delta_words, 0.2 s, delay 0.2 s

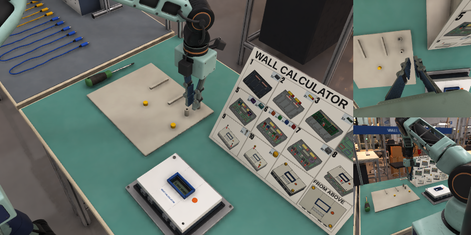R 46 680 705, -1 100 0, 76 0 -65, 13. Base. Camera 790, 0 73 68, 100 0 0

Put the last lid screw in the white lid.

R right 18 down 2 away 58 tipaway 1 ccw 16 B500500500
